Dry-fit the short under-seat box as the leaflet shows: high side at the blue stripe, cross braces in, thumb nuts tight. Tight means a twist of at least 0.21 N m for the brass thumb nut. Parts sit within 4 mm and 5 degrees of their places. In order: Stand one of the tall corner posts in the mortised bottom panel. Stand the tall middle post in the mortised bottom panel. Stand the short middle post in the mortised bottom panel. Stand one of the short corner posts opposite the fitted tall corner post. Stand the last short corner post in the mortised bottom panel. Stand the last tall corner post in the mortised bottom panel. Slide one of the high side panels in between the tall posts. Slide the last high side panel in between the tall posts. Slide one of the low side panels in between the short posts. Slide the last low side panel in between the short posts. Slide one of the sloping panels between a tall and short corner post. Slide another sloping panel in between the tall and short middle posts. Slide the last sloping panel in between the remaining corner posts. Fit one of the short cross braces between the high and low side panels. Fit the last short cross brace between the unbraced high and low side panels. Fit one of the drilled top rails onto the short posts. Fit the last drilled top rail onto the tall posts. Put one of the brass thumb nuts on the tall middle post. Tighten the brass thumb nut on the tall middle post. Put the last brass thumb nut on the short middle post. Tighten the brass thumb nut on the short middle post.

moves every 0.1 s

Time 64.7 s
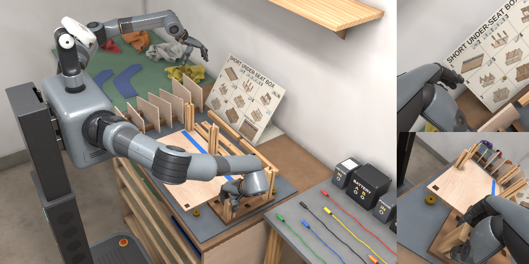C539 R529776489499600500447500585029t517523624i525568625m506568624r487540566e482677439 L498726675500600500410500456096t517513622i529394623m506393625r482393621e388684655

Rt503534488i499486496m500484494
Ri499485495r500500497
Rt503532488i499483495m500483493r500500497
R500497500t504531488
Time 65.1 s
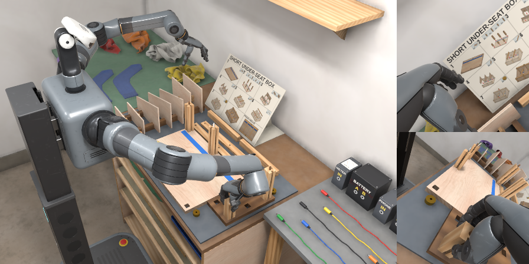C539 R529776489499600500447500585025t516526623i525568624m506567624r487540562e482677439 L498726675500600501410500456096t517513622i529394623m506393625r482393621e388684655

R500494500r500500497
R500488500
R499481500500499500500r500500497
R493477502500492500500
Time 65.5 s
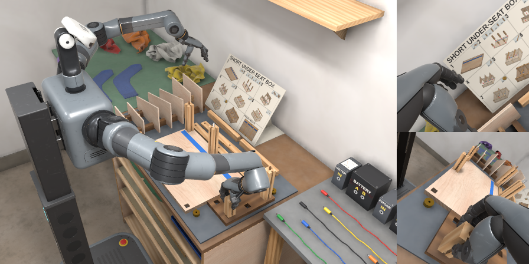C539 R529771489499600500447500585025t516526623i525568624m506567624r487540559e480676437 L498726675500600501410500456096t517513622i529394623m506393625r482393621e388684655

R484478505501482500500
R477485508500474500500r500501499
R473490509500469500500
R470495510500466500500
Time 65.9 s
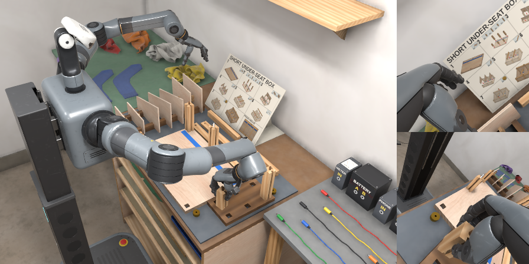C539 R520764492500600500421500561025t516526623i525568624m506567624r487541558e479674437 L498726674500600501410500456096t517513622i529394623m506393625r482393621e388684655

R468497510500464500500r500501499
R467498510500463500500
R467497510500463500500
R467498510499463501500
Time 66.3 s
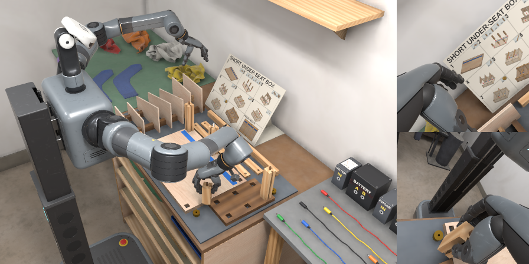C539 R506763496500600501401500510025t516526623i525568624m506567624r487542557e481674438 L498726675500600501410500456096t517513622i529394623m506393625r482393621e388684655

R468498510499464500500e509499509
R469500509500465500500
R473502508500469500500
R478508506500476501500
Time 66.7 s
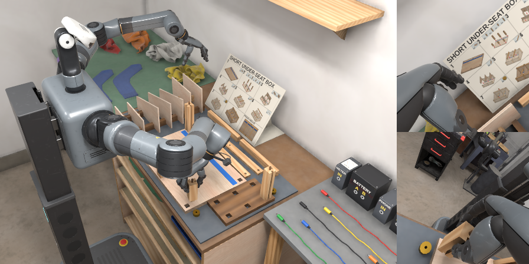C539 R494763500500600500409500460025t516526623i525568624m506567624r487542557e485675442 L498726675500600500410500455096t517513622i529394623m506393625r482393621e388684655

R486514504500485501500
R493516502500492500500
R497513501500497500500
R499507500
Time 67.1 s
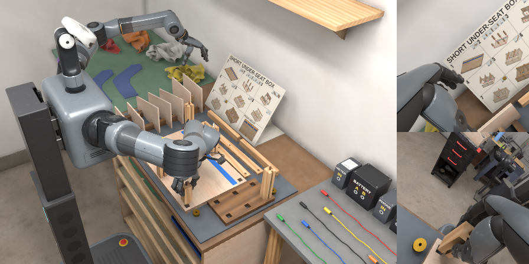C539 R490769502499600500416499446025t516526623i525568624m506567624r487542557e488677445 L498726675500600501410500456096t517513622i529394623m506393625r482393621e388684655

R499503500
hold
hold
hold
R501501500500498499500
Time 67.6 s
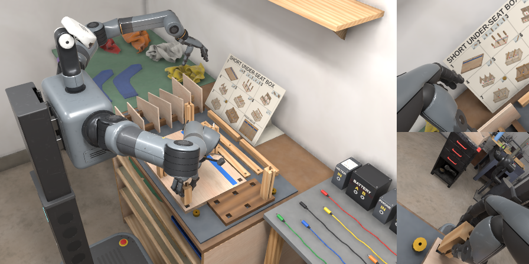C539 R489770502499600500416499446025t516526623i525568624m506567624r487542557e489678445 L498726675500600501410500456096t517513622i529394623m506393625r482393621e388684655

R502503500499497499500
R501505499499497499500
R500506500500497499500t505531488r500501500
R500506500
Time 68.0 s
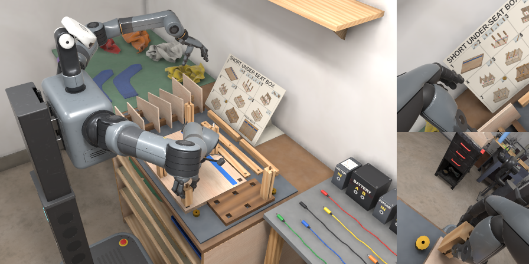C539 R490772502501600499418500443025t517526623i525568624m506567624r487542557e490679446 L498726675500600500410500456096t517513622i529394623m506393625r482393621e388684655

R500506500
R500506500
R500507500
R500507500
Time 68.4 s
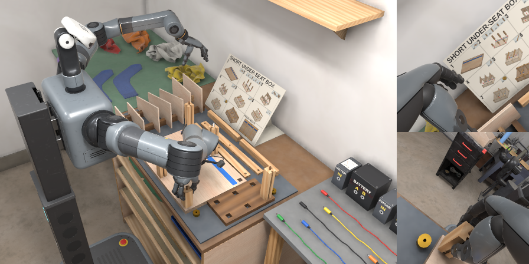C539 R490774502501600500418500442025t517526623i525568624m506567624r486543557e491680447 L498726675500600501410500456096t517513622i529394623m506393625r482393621e388684655

R500507500
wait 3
Rt503524492i499487496m500488495
Rt501508498i500495499m500496499
Rt500499500i500501500m500501500
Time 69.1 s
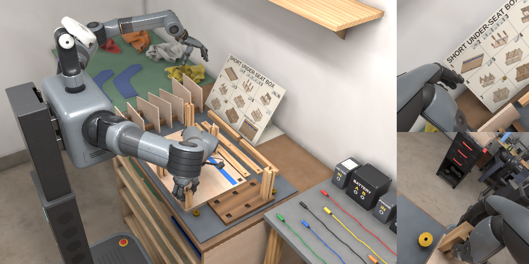C539 R490776502501600500418500442026t517526623i526569624m506567624r486543557e491681447 L498726675500600500410500456096t517513622i529394623m506393625r482393621e388684655

Rt500499500m500501500
Rt500499500i500502500m500502500
Rt500499500i500502500m500502500
Rt500494500i501506500m500506500r500499502
Rt500490500i501509500m500509500r500499505
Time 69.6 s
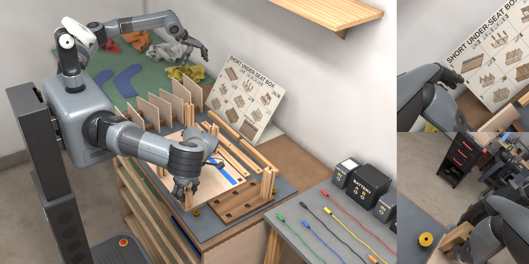C539 R490776502501600500418500442033t517522623i526572625m506571625r486543557e491681447 L498726675500600500410500456096t517513622i529394623m506393625r482393621e388684655

Rt500492500i501506500m500507500r500499505
Rt500496500i500502500r500499505
Rr500499505
Rr500499504
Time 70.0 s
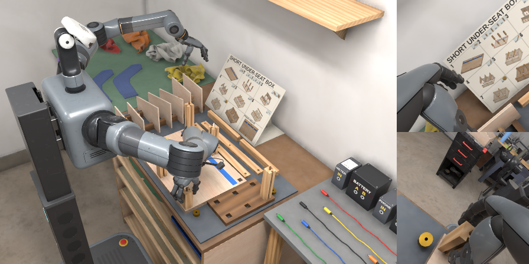C539 R490776502501600500418500442047t517515623i526578625m506578625r487541563e491681447 L498726675500600501410500456096t517513622i529394623m506393625r482393621e388684655

R500499500r500499503
R500496500
R500492500r500500501
R500484500
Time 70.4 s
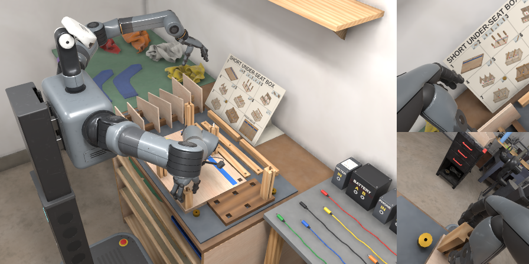C539 R490775502501600500418500442047t517515623i526578625m506578625r487540566e491680447 L498726675500600501410500456096t517513622i529394623m506393625r482393621e388684655

R500477500
R500472500
R501470501499502500500
R509471501499511501500
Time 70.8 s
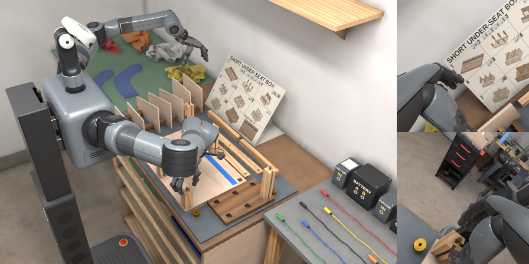C539 R490763502501600499418501443047t517515623i526578625m506578625r487540567e487676444 L498726675500600500410500456096t517513622i529394623m506393625r482393621e388684655

R518476503500521501500
R525483504501528500500
R528488504500532500500
R530491504500535500500
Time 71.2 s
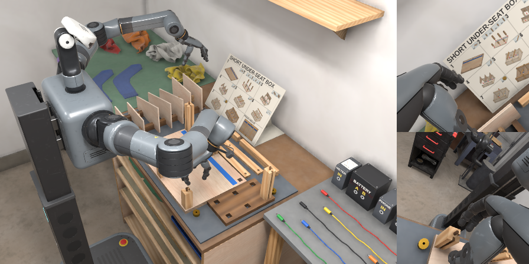C539 R500755503501600499402500478047t517515623i526578625m506578625r487540567e484674442 L498726675500600501410500456096t517513622i529394623m506393625r482393621e388684655

R530493504501536500500
R531493505501536500500e496496497
R531492505500537500500e496495498
R531492505500537500500
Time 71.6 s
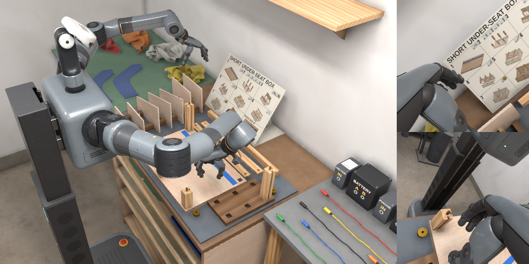C539 R513752505500600499405500532047t517515623i526578625m506578625r487540567e483672441 L498726674500600501410500456096t517513622i529394623m506393625r482393621e388683655

R530493505501536499500
R530493504501536499500
R531493504501536500500
R531493505500537500500
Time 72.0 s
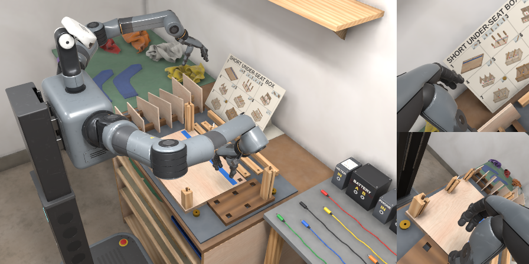C539 R526749507499600499436500577047t517515623i526578625m506578625r487540567e481672439 L498726674500600501410500456096t517513622i529394623m506393625r482393621e388684655

R531493505500537499500
R531492504500537499500
R530492504501536499500
R530493505500536499500
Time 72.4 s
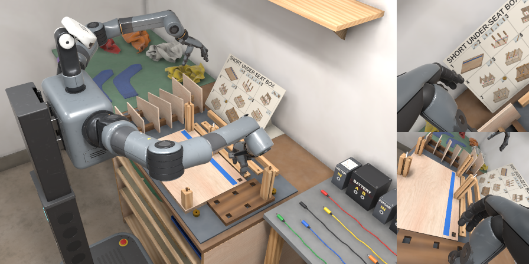C539 R540746509499600499486501599047t517515623i526578625m506578625r487540567e478672437 L498726675500600500410500456096t517513622i529394623m506393625r482393621e388684655

R530493505500536499500
R530493505500536499500
R530493505500537499500
R529494505500536499500
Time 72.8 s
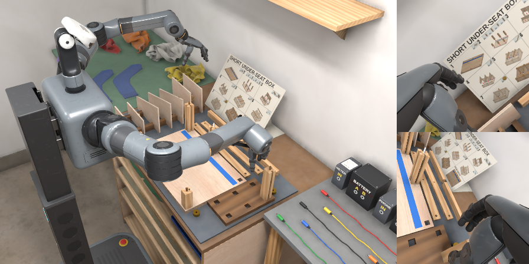C539 R553743511498600499540502591047t517515623i526578625m506578625r487540567e478672437 L498726675500600501410500456096t517513622i529394623m506393625r482393621e388684655

R528494506500535499500
R526497506500532499500
R523502505500528499500e511501509
R516510504499520499500
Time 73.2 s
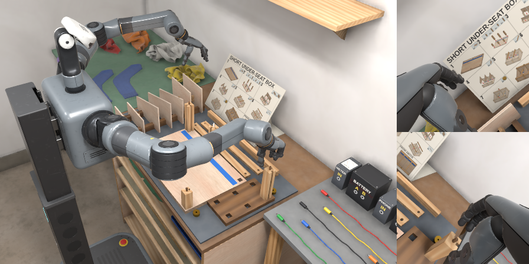C539 R565742513498600500578502562047t517515623i526578625m506578625r487540567e481673439 L498726675500600501410500456096t517513622i529394623m506393625r482393621e388683655

R510514503499512498500
R503516501
R500510500500501499500
R499506500
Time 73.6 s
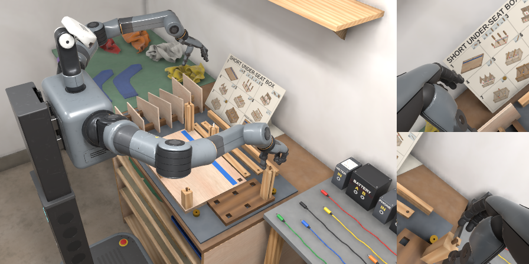C539 R568747514499600499585501553047t517515623i526578625m506578625r487540567e484674441 L498726675500600501410500455096t517513622i529394623m506393625r482393621e388683655

hold
hold
hold
R499503499
R499507499
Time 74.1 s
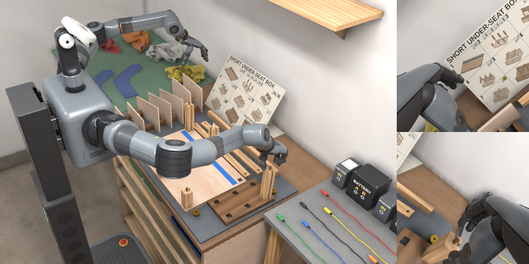C539 R568748514499600499585501553047t517515623i526578625m506578625r487540567e484674441 L498726675500600500410500456096t517513622i529394623m506393625r482393621e388683655

R499514499
R500519499
R500522500
R500521500
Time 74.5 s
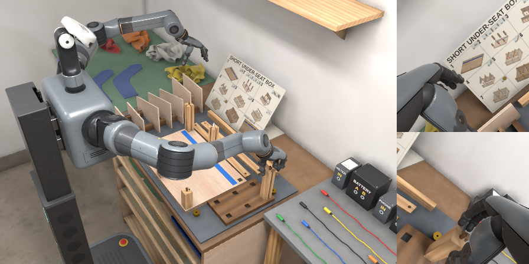C539 R567755513499600499585501553047t517515623i526578625m506578625r487540567e485676442 L498726675500600501410500456096t517513622i529394623m506393625r482393621e388683655

R500515500500500499500
R500509499
R499504500
hold
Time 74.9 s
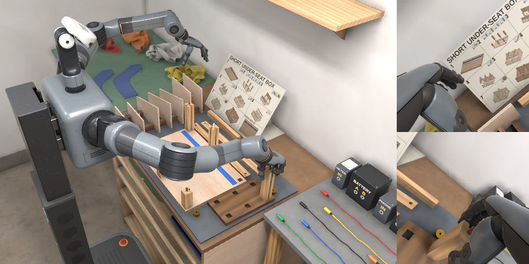C539 R567760513500600499585500553047t517515623i526578625m506578625r487540567e486677442 L498726675500600501410500456096t517513622i529394623m506393625r482393621e388683655

hold
hold
Rt500505500i500495500m500495500
hold
Ri500495500m500495500
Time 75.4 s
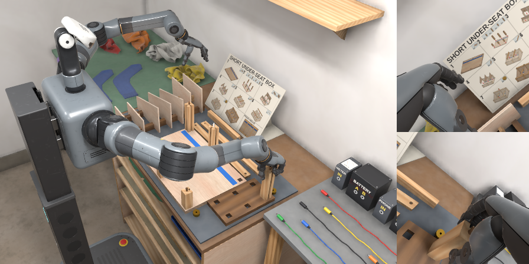C539 R567760513500600499585500553039t517519623i526574625m506574625r487540567e486677442 L498726675500600501410500456096t517513622i529394623m506393625r482393621e388683655

R500500500t500504500i500495500m500495500
Rt500504500i500495500m500495500
Ri500495500m500495500
Rt500504500i500495500m500495500
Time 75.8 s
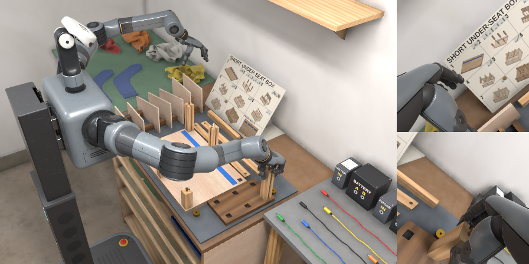C539 R567760514500600499585500553031t517522624i525569625m506569625r487540567e486677442 L498726675500600501410500456096t517513622i529394623m506393625r482393621e388683655

Rt500499500i500498500m500495500
Rt500506499i500497499m500497499
Rt501520495i499492497m500493496r500500497
Rt503532490i499487496m500488495
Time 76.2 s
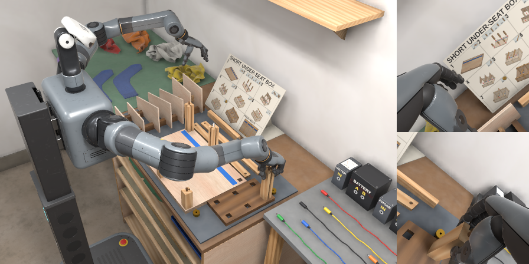C539 R567760513500600499585500553027t517523623i525567624m506567624r487540565e486677442 L498726675500600501410500456096t517513622i529394623m506393625r482393621e388683655

Rt503533488i499485495m500486494r500500497
Rt504532488i499483495m500484494r500500497
R500499500r500500497
R500497500t504531489r500500497
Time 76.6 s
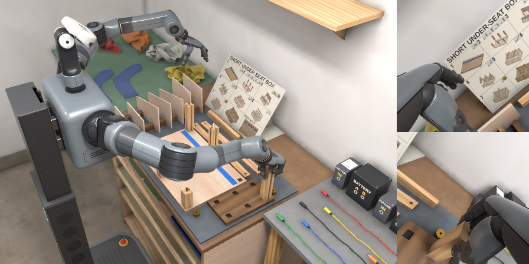C539 R567760513500600499585501553026t516525623i525567624m506568624r487540562e486677442 L498726675500600501410500456096t517513622i529394623m506393625r482393621e388683655

R500493500r500500497
R499487500
R499479501500498500500r500501497
R498475503500491500500
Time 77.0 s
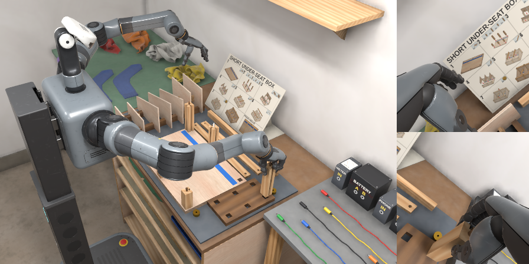C539 R567754514500600499583500555026t516525623i525567624m506567624r487541558e485676442 L498726675500600501410500456096t517513622i529394623m506393625r482393621e388683655

R494479505500480500500
R492486507500471500500r500501499
R492492508500466500500
R492496510500463501500
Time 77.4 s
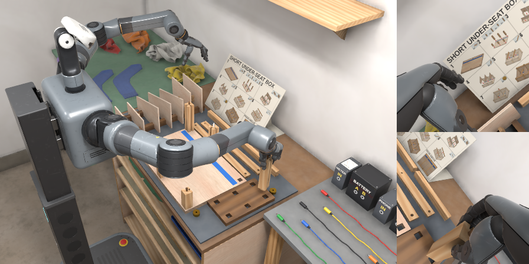C539 R564748517500600499552500585026t516525623i525567624m506567624r487542557e485674442 L498726674500600501410500456096t517513622i529394623m506393625r482393621e388683655

R491498511500462501500
R490498511500461500500e517505518
R489499510500461500500e518505521
R490498511500461500500
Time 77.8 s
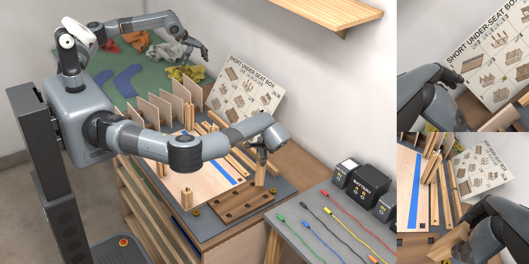C539 R560748521501600500497500600026t516525623i525567624m506567624r487542557e491676449 L498726674500600501410500456096t517513622i529394623m506393625r482393621e388683655

R490499510499461501500
R490500510499461501500
R490500510499461500500
R490500509499462500500
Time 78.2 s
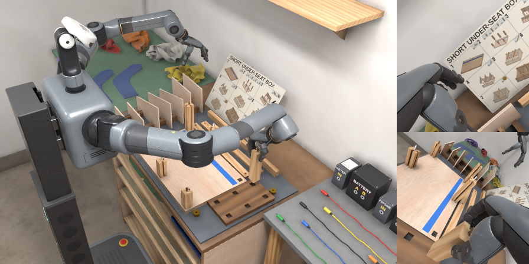C539 R556747526501600501443500582026t516525623i525567624m506567624r487542557e499681460 L498726675500600501410500455096t517513622i529394623m506393625r482393621e388683655

R490499509499462500500e516508534
R490499510499461500500e514506536
R490499510498461500500t505531488r500501499e512505536
R490500510498461500500e508505533
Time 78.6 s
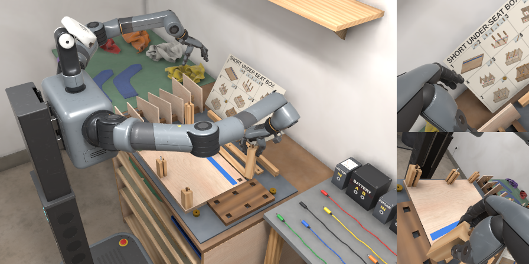C539 R551747530500600501407500537026t517525623i525567624m506567624r486543556e504684474 L498726675500600501410500455096t517513622i529394623m506393625r482393621e388683655

R490499510499461500500e506504530
R490499509499462500500e504502526
R490499509499462500500e503501523
R490501509498463499500e501500518
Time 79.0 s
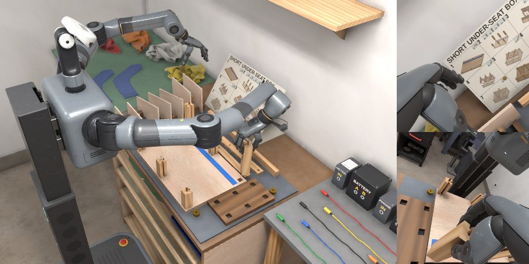C539 R547746534499600501402500481026t517525623i525567625m506567624r486543556e506685485 L498726675500600501410500455096t517513622i529394623m506393625r482393621e388683655

R491503509499466499500e501500514
R493508507499473500500e500498512
R495515504499482500500e500497510
R497517502499490500500
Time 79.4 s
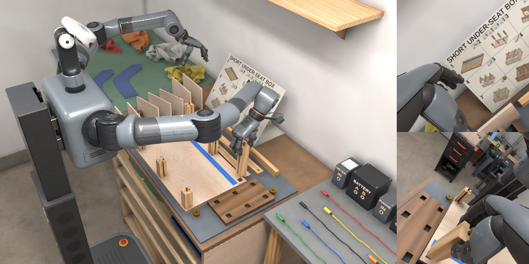C539 R544751537500600500415499448026t517525623i525567625m506567624r486543556e506684490 L498726675500600500410500455096t517513622i529394623m506393625r482393621e388684655

R499513500
R500508500
R500503500
R500500500501500499500
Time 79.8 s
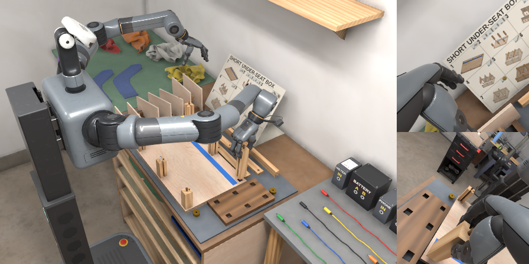C539 R544754537499600499416499446026t517525623i525567625m506567624r486543556e507686491 L498726675500600501410500456096t517513622i529394623m506393625r482393621e388683655

hold
R499499499500500500500
R499500500
R500501500
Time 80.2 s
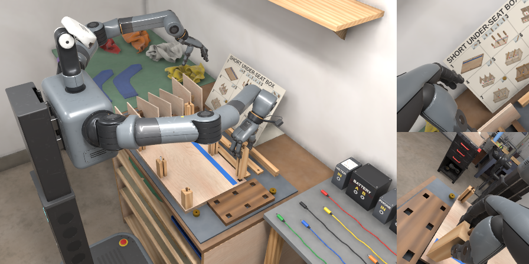C539 R544754537500600500416500446026t517525623i525567625m506567624r486543556e507686490 L498726675500600501410500456096t517513622i529394623m506393625r482393621e388683655

R500503500499498500500
R499505500
R499507500
R500507500
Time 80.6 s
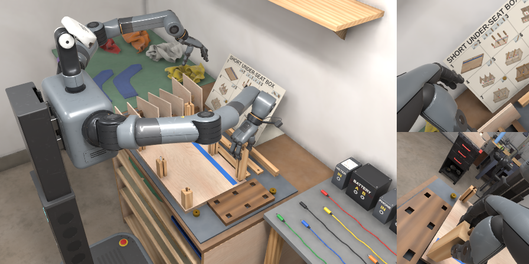C539 R544757537500600499417499445026t517525623i525567625m506567624r486543556e507687491 L498726675500600500410500456096t517513622i529394623m506393625r482393621e388683655

R500508500
R500508500
R500508500
R500505500
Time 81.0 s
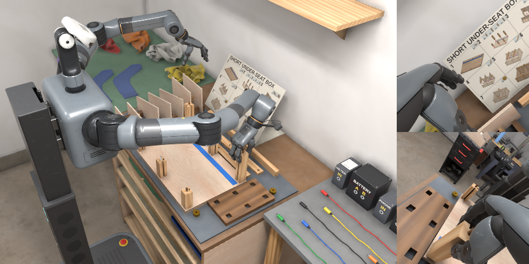C539 R544760537500600499417499445026t517525623i525567625m506567624r486543556e507689492 L498726675500600501410500456096t517513622i529394623m506393625r482393621e388683655

R499502500
hold
hold
hold
Rt502516496i499491498m500491497 L499504501t500495501i499505501m500506500r501506500
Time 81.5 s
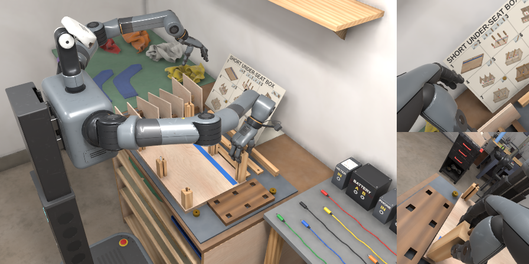C539 R544760537500600499417499445026t517525623i525567625m506567624r486543556e507689492 L498726675500600501410500456096t517513622i529394624m506393625r482393621e388683655

Rt500501500i500499500m500499500 L499508501500501500500t500489502i499511501m500511500r501511500
Rt500499500i500501500m500501500 L498516503i499511501m500512500r501512500
R500499500t500499500i500502500m500502500 L497524504500502500500t500489500i499512500m500512500r501512500
R500496500t500499500i500502500m500502500 L496533506500502500500t500489500i499512500m500512500r501512500
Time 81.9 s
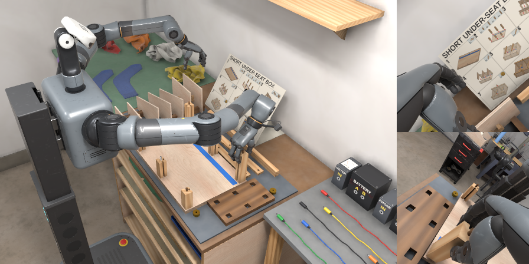C539 R544760537500600499417499445031t517522623i526570625m506569625r486543556e507689492 L497734676500600501409500458075t517499624i528409625m506408625r483408621e388686655

R500491500t500498500i500503500m500503500 L496536506500502500500t500489500i499512500m500512500r501512500
R500483500t500492500i501508500m500508500r500498504 L496534504500502500500t500488500i499512500m500512500r501512500
R500476500t500493500m500508500r500497506 L497528502t500488500i499512500m500512500r501512500
R500470499r500498508 L499519500t500490500i499512500m500512500r501512500
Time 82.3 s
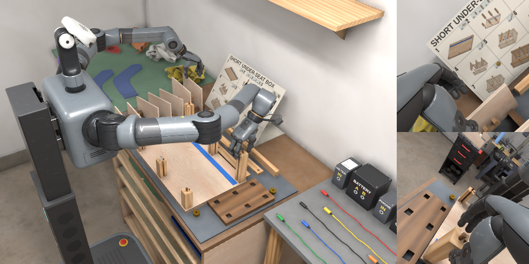C539 R544752537500600499417499445045t517516623i526577625m506577625r487541560e507686491 L496748678499600500409500459046t517485624i526424625m506423625r485423621e387691656

R501468497500503500500e499484497 L500512499t500491500i499511500m500512500r501512500
R505469490502512502500r500500505e498482493 L500505499t500491500i499506500m500505500r500505500
R510472481503522504500e497485488 Lt500492500i500504500m500505500r500504500
R513477474504529506500e497491484 Lt500494499i500506499m500503499
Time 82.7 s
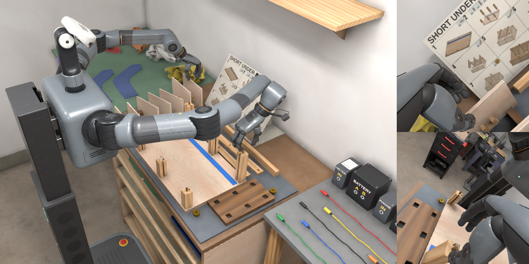C539 R547739532497600502406498465047t517515623i526578625m506578625r487540566e506679487 L496750678500600500409500459027t517476624i525432625m506431625r485431621e387693656

R515481470505533507500t500501500e497492483 Lt500499500i500501500m500502500
R516484468504535508500e497495484 Lt500497500i500502500m500501500
R515484468503536509500e498497485 L500500500t500499500i500498500
R515485468502536510500e498498488
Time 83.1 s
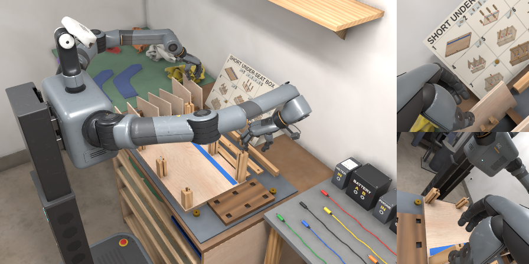C539 R553732518488599512402486517046t517516623i526578625m506578625r487540566e504677480 L496750678500600501409500459023t517473624i525434625m506433625r486432621e387693656

R515485469502535511500e498499492
R514486472501532510500e499496498
R512488474500529509500e499495498
R509490480500523508500e499502493
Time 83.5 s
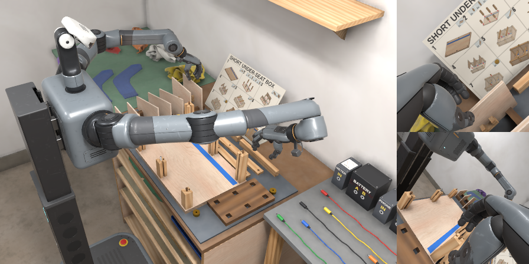C539 R559726507481596520424473559046t517516623i526578625m506578625r487540566e504675478 L496750677500600501409500459023t517473623i525433624m506433625r486432621e387693656

R507492484500518507500e499508489
R505496489500512505500e498508491
R503498493500507503500e499505495
R502499497500504501500
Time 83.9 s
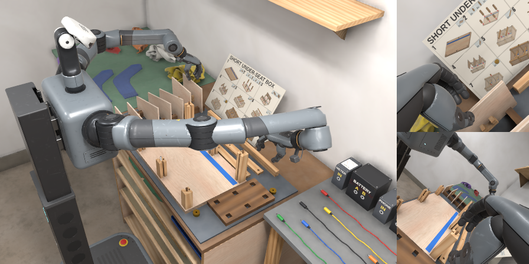C539 R561724503478595523436468570046t517516623i526578625m506578625r487540566e504678474 L496750677500600501409500459023t517473623i525433624m506433625r486432621e387693656

hold
hold
hold
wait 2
L500503500
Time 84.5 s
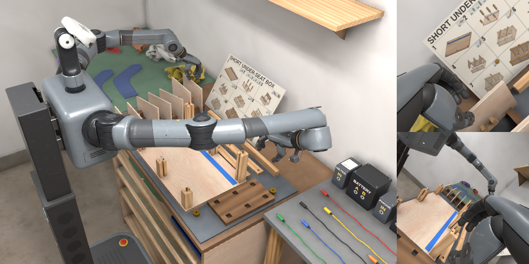C539 R561724503479595523436469571046t517516623i526578625m506578625r487540566e504678474 L496750678500600501409500459023t517473623i525433624m506433625r486432621e387693656

L500506501500500499500
L500513501
L500517500
L500520500
